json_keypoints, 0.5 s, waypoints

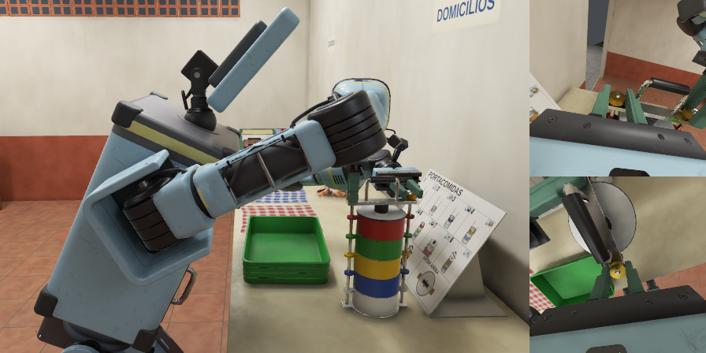R 457 -14 292, 0 0 -100, -18 -98 0, 26. L 596 -16 296, 0 -100 -9, -100 0 0, 27. Base. Camera 189 -928 580, 7 97 -25, 100 -7 0
{"right": {"points": [457.8, -13.9, 412.1, 461.6, 9.1, 292.2, 453.2, -36.1, 292.1]}, "left": {"points": [595.7, 103.5, 306.0, 572.2, -16.0, 295.5, 619.0, -16.1, 295.5]}, "base": [0.0, 0.0, 0.000]}

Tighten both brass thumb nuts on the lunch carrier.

{"right": {"points": [457.8, -14.4, 412.1, 463.3, 2.3, 292.1, 451.4, -31.2, 292.2]}, "left": {"points": [596.0, 104.0, 306.0, 578.2, -15.5, 295.6, 613.7, -15.6, 295.6]}, "base": [-0.1, 0.0, 0.000]}
